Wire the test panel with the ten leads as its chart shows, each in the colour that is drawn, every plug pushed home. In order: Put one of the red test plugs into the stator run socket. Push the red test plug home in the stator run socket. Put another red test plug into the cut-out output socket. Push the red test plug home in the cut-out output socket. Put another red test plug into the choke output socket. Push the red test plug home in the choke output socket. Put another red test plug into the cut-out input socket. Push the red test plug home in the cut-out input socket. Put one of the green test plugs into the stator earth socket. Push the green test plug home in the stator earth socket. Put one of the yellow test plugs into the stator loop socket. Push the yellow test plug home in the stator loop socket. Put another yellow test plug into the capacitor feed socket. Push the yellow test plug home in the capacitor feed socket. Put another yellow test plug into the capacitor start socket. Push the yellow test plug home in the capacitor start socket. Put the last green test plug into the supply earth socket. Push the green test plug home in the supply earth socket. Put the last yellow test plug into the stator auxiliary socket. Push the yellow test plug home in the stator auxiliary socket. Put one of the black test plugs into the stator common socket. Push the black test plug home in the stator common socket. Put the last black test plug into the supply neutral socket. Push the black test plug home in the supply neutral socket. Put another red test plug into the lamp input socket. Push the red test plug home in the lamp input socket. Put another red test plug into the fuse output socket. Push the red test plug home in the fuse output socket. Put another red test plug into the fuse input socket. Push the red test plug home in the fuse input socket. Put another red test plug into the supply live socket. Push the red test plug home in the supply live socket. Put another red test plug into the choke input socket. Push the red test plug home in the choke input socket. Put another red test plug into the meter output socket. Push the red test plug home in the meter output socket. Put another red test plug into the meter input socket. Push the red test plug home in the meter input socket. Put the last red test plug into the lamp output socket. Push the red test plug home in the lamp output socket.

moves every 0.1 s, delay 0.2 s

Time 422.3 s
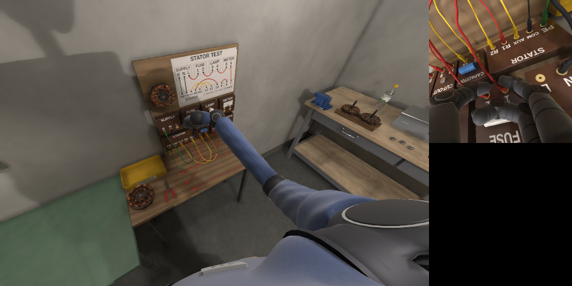C546 R462665450474570566404475488000t500468670i515505674m485475620e569664337 E480545

Ri500507504
Ri500510504
Ri500512503
Ri500510501
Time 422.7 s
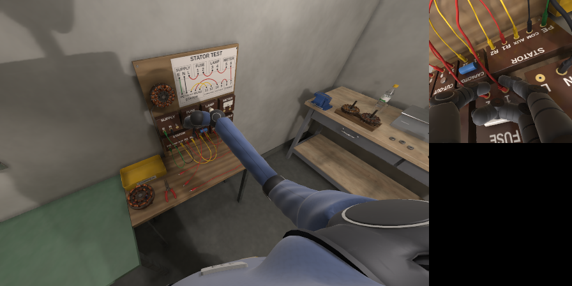C546 R462665450474570566404475488000t500469670i515507677m485475620e569664337 E480545

Ri500501498
Ri500494498
Ri500492498
hold
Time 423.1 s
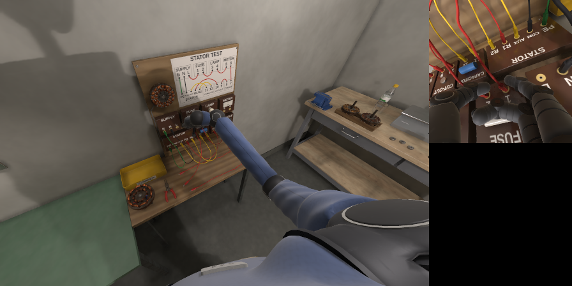C546 R462665450474570566404475488005t500468670i515517679m485475620e569664337 E480545

Ri500495499
Ri500494498
Ri500492497
Ri500492496
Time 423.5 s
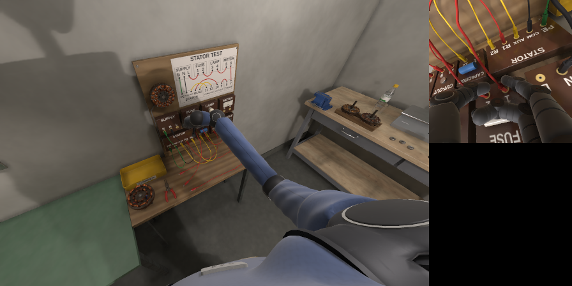C546 R462665450474570566404475488002t500468670i515510678m485475620e569664337 E480545

R501494496
R503487490i500495497
R508483480502497501500i500500499
R515484469505493501500i500503501
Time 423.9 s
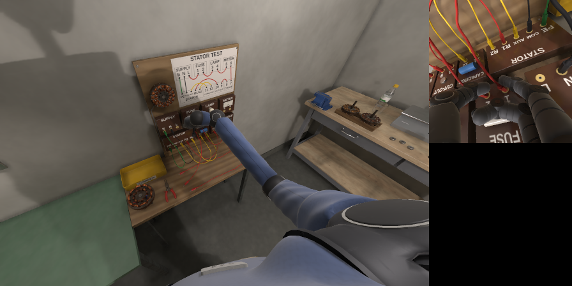C546 R462664450474570566404475488000t500468670i515505675m485475620e569664336 E480545

R522489461507489502500i500505503e543511474
R525493457508486503500
R523499456508484503500
R519505460508483504500
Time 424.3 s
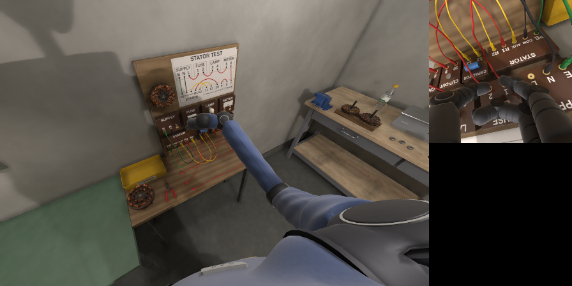C546 R468658438466565568406475478000t500468670i515506676m485475620e576669328 E480545

R512513466507482504500
R507519472507481504500
R503524477506481505500
R501527481504481505500e528499472
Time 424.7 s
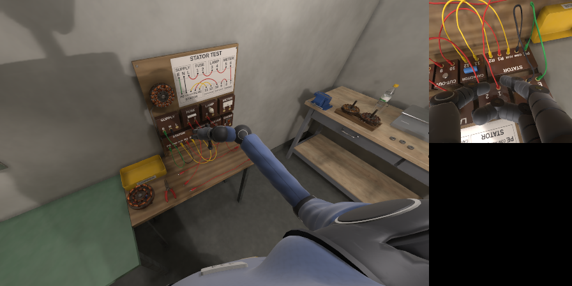C546 R474660423448556564415474454001t500468670i515508677m485475620e601669314 E480545

R499529482503481504500e522497482
R499530483502481502500e520493492
R499529483501481500500
R499527484499480499500
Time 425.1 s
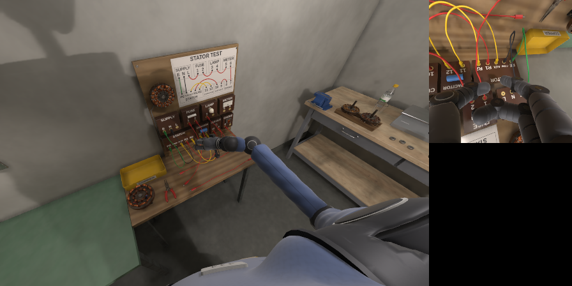C546 R475672413428549549434474429001t500468670i515508677m485475620e615668303 E480545

R498527485498480498500
R498526486498481498500
R498525485498481497500
R499524485498481495500
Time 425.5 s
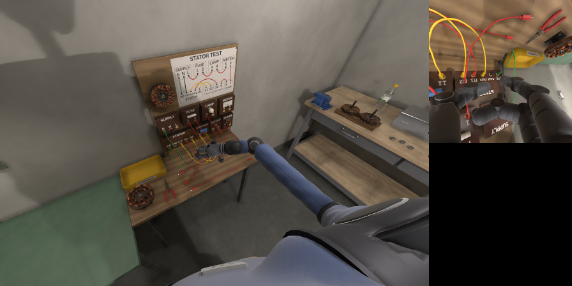C546 R474683407419550530453474416001t500468670i515508677m485475620e619664306 E480545

R498523486498481493500
R497522487498482492500
R497522488498482492500
R497522488498482491500
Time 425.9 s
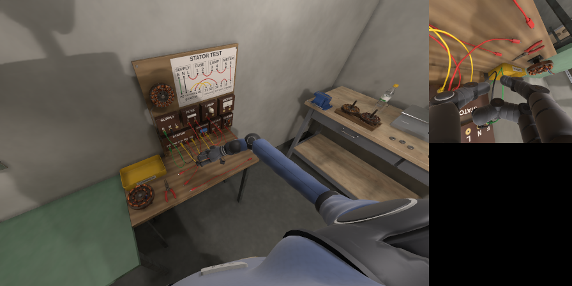C546 R473694400417555507475474407001t500468670i515508677m485475620e618659316 E480545

R496523487499482491500
R494525486499482491500e478482538
R489529486499484492500e478481538
R482531486499487493500e478481536
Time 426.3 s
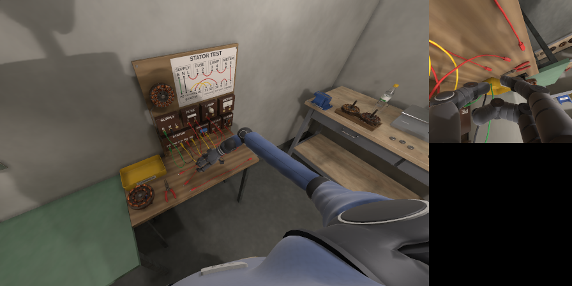C546 R472704395424564485496474404001t500468670i515508677m485475620e611654330 E480545

R475528483500492495500e476491524
R471517482501496497500
R471508481501498498500
R474503483
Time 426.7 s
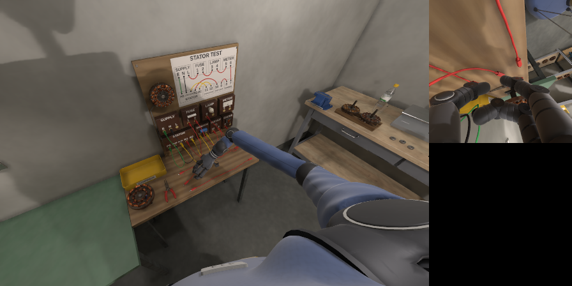C546 R465717388434569471512472405001t500468670i515508677m485475620e603648342 E480545

R480501488
R486500491
R492499494
R496499497
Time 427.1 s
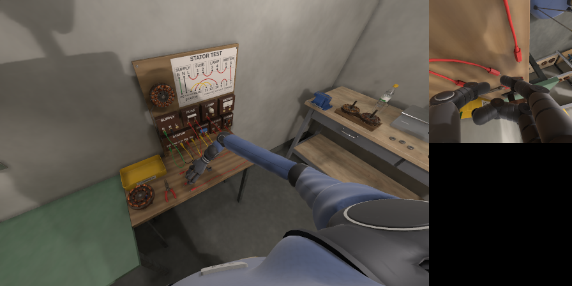C546 R454720382436571470513472405001t500468670i515508677m485475620e595651343 E480545

hold
hold
hold
hold
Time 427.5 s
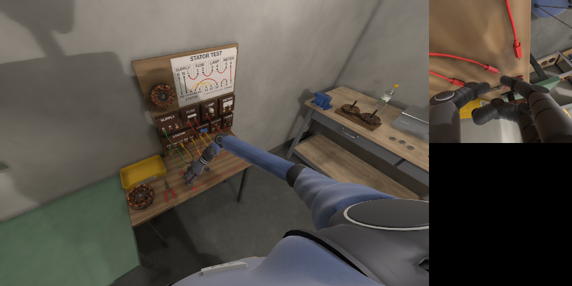C546 R453720381436571470513472405001t500468670i515508677m485475620e594652342 E480545

R500499499
hold
R500499499
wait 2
Rt500495500i500492494
hold
Ri500493494
Ri500496496
hold
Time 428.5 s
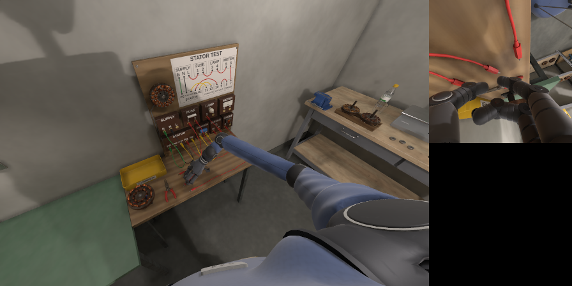C546 R453720381436571470513472405001t500464670i515501672m485475620e595652342 E480545

hold
Ri500499500
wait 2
R499508498
R498517498499500500500
R498518497
R498513498
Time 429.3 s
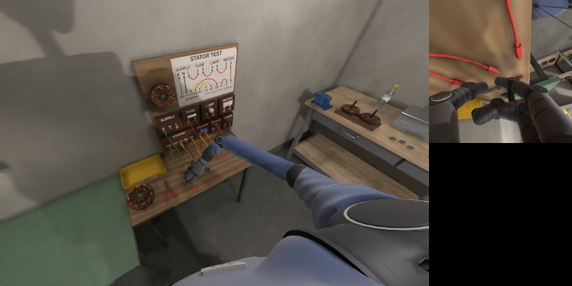C546 R453721381436571470513472405000t500464670i515498669m485475620e594652342 E480545

R499507499
hold
R500500498t500500499
R500500498500499500500
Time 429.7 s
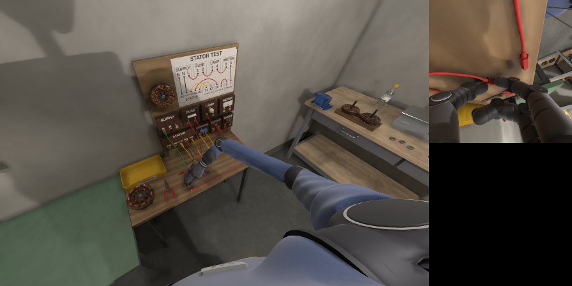C546 R453728381436570470513471405000t500464670i515498669m485475620e593653341 E480545

hold
R500500499500500500500i500501500
hold
Rt500514499
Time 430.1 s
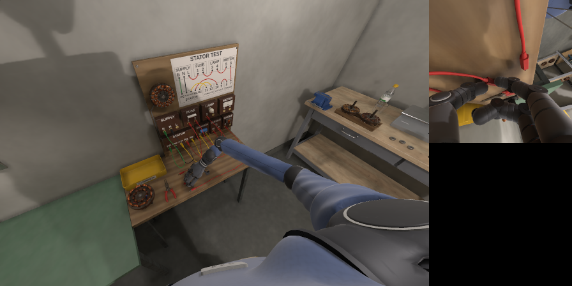C546 R453728380436570469514471405000t500464669i515498669m485475620e592653342 E480545

R500499498t500516501i500500501
Rt500516501
Rt500517499
Rt500520495i500498500
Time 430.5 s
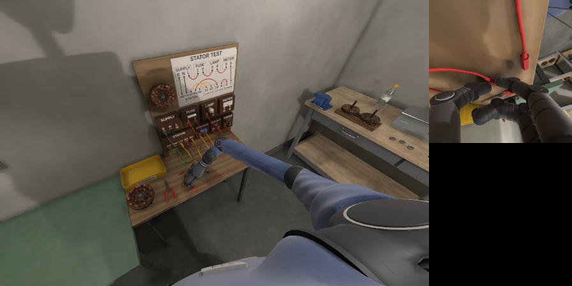C546 R453728381436570469514472405000t500476669i515499669m485475620e593653341 E480545

Rt500523491i500494498
Rt500523490i500488494
Rt500523489i500483491
Rt500523490
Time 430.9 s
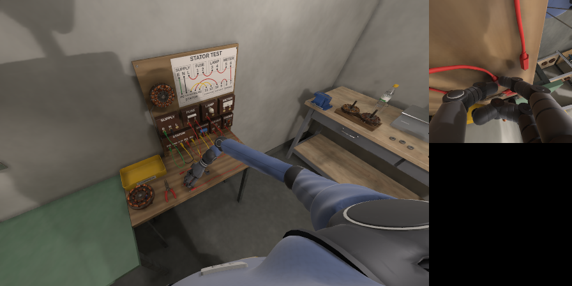C546 R453728381436570470514472405000t500485671i515505673m485475620e592653342 E480545

Rt500521490i500482490
Rt500517491i500482490
Rt500512493i500482490
Rt500507495
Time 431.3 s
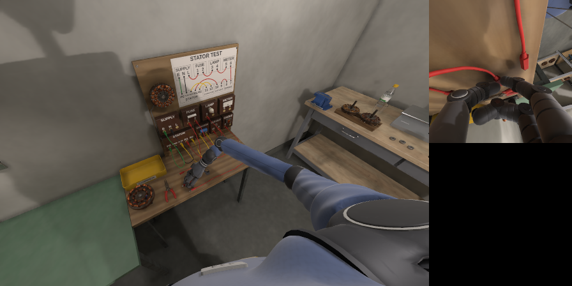C546 R453728381436570469514472405000t500489673i515508674m485475620e592653342 E480545

hold
hold
R500498499
R500497499t500500497
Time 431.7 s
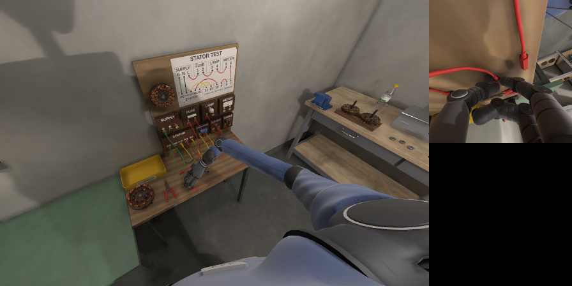C546 R453728380436570469514471405000t500487673i515507673m485475620e592653342 E480545

R499496499t500498498
R499496499t500498498
R499496499t500503497i500487492
R500493499t500509495i500488492
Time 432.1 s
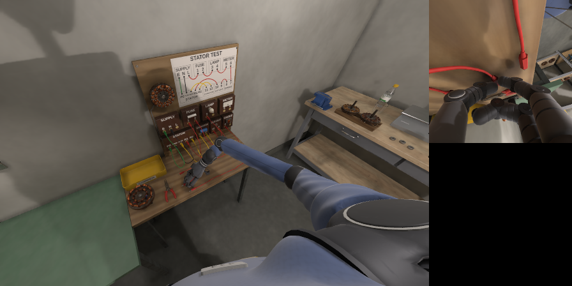C546 R453727380436570469514471405000t500481673i515501670m485475620e593653341 E480545

R500491498t500516494i500488492
hold
R499498499
Rt500519493
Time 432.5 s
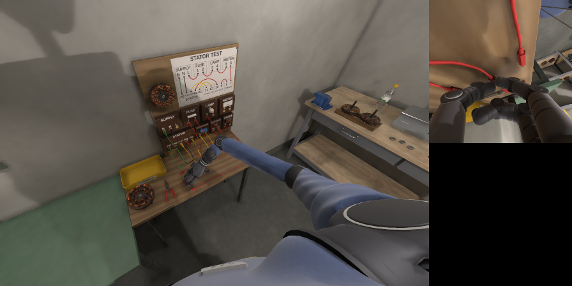C546 R453725380436570469514471405000t500479673i515498668m485475620e593653342 E480545

Rt500522492i500486491
Rt500524490i500485490
Rt500523490
Rt500520491
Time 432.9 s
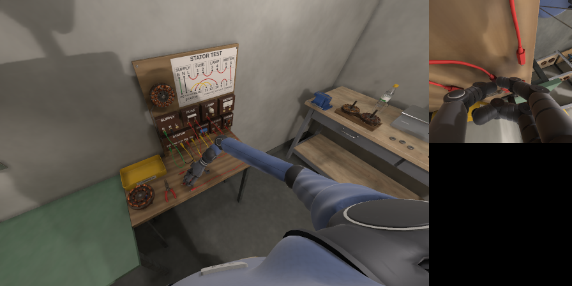C546 R453725380436570469514471405000t500483674i515501669m485475620e593653342 E480545

hold
R499500499
R499503499
R500505499
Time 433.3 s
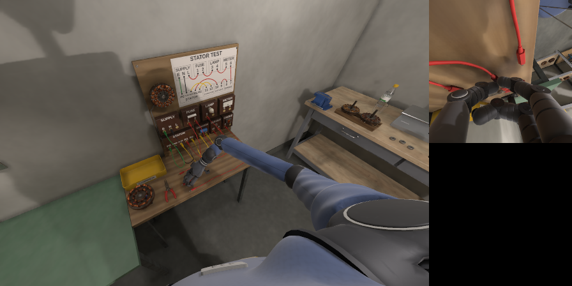C546 R453725380436570469514471405000t500485675i515503670m485475620e593653342 E480545

R500505499
hold
R499501498
hold
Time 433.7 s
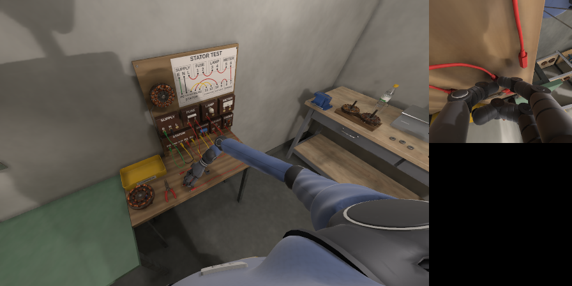C546 R453727381436570469514471405000t500486675i515503670m485475620e593653342 E480545

R500500498
Rt500499498i500488494
Rt500485500i500490498
Rt500488499i500489498
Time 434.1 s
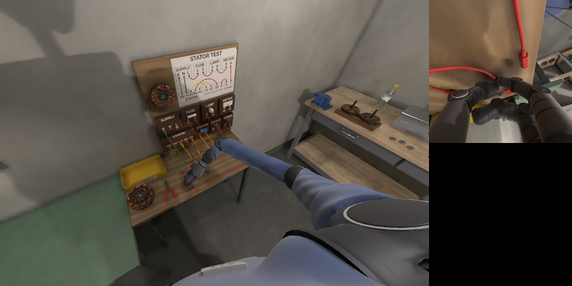C546 R452727381436570469514472405000t500486675i515503670m485475620e593653342 E480545

Rt500488499i500489498
Rt500488498i500491497
Rt500489498i500495497
Rt500489498i500501498
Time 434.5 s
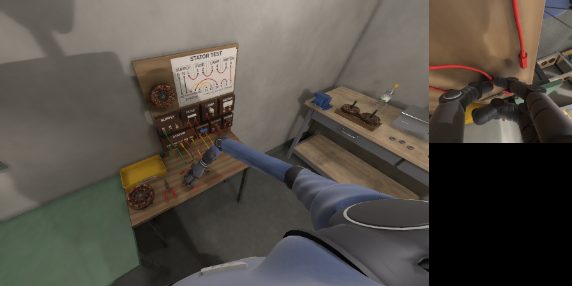C546 R453727380436570469514472405000t500471674i515494669m485475620e593653342 E480545

Rt500489497i500509500
Rt500489497
Rt500489496i500505502
Rt500495497
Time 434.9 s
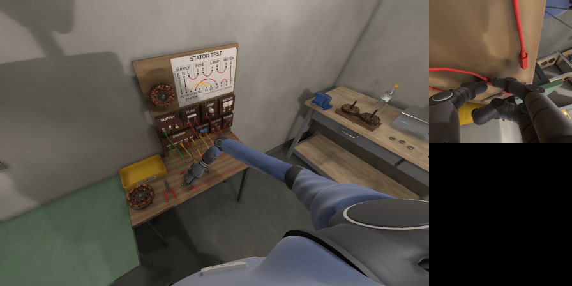C546 R453727380436570469514472405004t500459670i515495667m485475620e593653342 E480545

hold
Rt500499499
Rt500498498
Rt500497498
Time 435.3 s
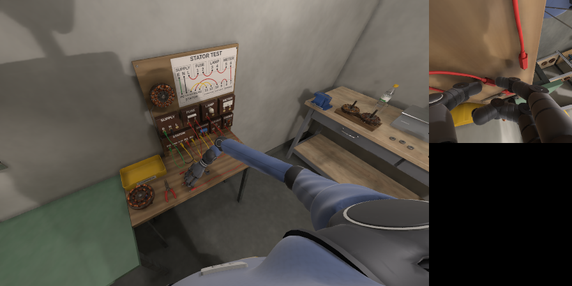C546 R453727380436570469514472405011t500453667i515499668m485475620e593653341 E480545

R499494499
R499487499
R500484499
R500487499
